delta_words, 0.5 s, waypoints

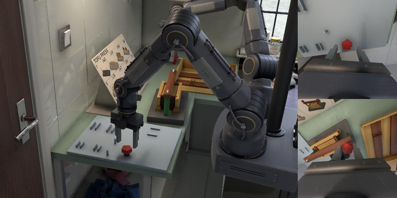R 136 583 1619, -1 100 0, 52 0 86, 35. L -60 725 1099, 0 100 -1, 87 0 -49, 61. Base. Camera 1598, 1 45 89, 100 -3 0

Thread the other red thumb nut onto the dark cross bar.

R down 14 away 1 ccw 1 close 3 L right 0 tipaway 0 B500500500
